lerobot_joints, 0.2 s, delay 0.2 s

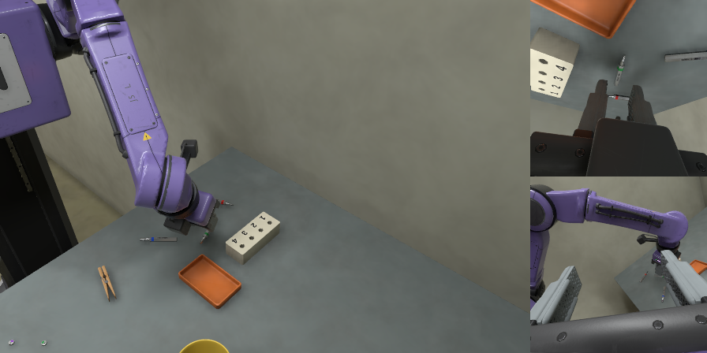R joints 132 77 60 136 6 -26 130, 396 -57 327, 20 98 -7, 92 -21 -32, 94. L joints 131 -10 5 84 2 -81 -15, 512 248 53, -25 43 -86, -86 -50 0, 28. Torso joints 661. Camera 1012 -27 646, -58 49 -65, 63 78 3
{"right_j1.pos": 132.5, "right_j2.pos": 77.4, "right_j3.pos": 59.6, "right_j4.pos": 136.0, "right_j5.pos": 6.3, "right_j6.pos": -26.3, "right_j7.pos": 129.6, "right_grip.pos": 100, "left_j1.pos": 131.2, "left_j2.pos": -9.6, "left_j3.pos": 4.8, "left_j4.pos": 84.0, "left_j5.pos": 1.7, "left_j6.pos": -81.0, "left_j7.pos": -14.9, "left_grip.pos": 29, "t1.pos": 660.8}

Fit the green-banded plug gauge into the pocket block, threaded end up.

{"right_j1.pos": 132.5, "right_j2.pos": 77.4, "right_j3.pos": 59.6, "right_j4.pos": 136.0, "right_j5.pos": 6.3, "right_j6.pos": -26.3, "right_j7.pos": 129.6, "right_grip.pos": 100, "left_j1.pos": 128.3, "left_j2.pos": -9.5, "left_j3.pos": 3.8, "left_j4.pos": 85.0, "left_j5.pos": -0.9, "left_j6.pos": -76.2, "left_j7.pos": -15.9, "left_grip.pos": 29, "t1.pos": 660.8}
